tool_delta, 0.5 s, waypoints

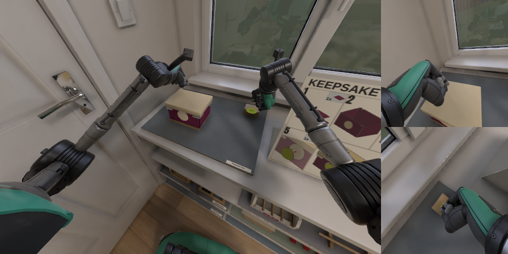R 272 362 501, -35 73 59, 85 51 -13, 0, tips 21 44 80, 18 48 125, 6 43 74, -10 40 66, -22 39 59. L -34 258 501, 41 84 35, 16 32 -94, 0, tips 21 -44 80, 18 -47 124, 6 -43 75, -10 -40 66, -22 -39 60. Base. Camera 457, -5 72 69, 100 6 0

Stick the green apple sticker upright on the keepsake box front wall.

R518541505489501535500t500500500i499499500m500500500r500500500l500500501 L500500499t501500500i500500500m500500500r500500501l500500500 B500500500
